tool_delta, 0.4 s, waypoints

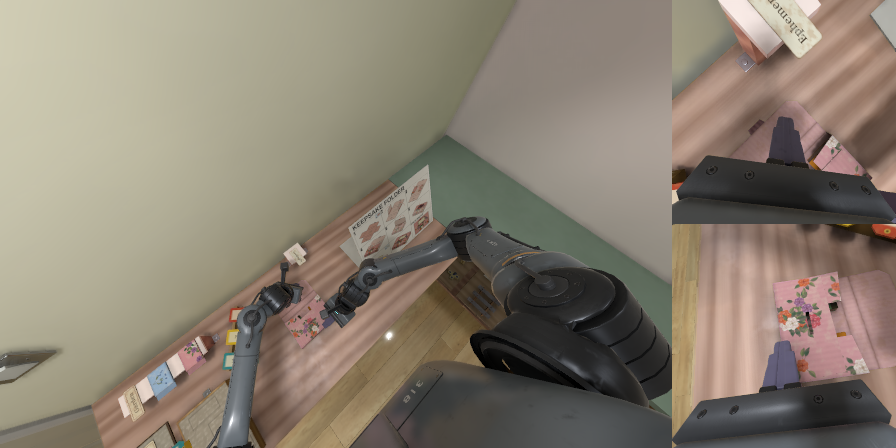R -31 882 34, -45 80 -39, -66 0 75, 0. L -152 871 158, 12 93 33, 97 -5 -22, 0. Base. Camera 922, 0 90 44, 100 0 0

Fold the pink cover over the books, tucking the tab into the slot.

R494498507500499500500 L519487507492511532500
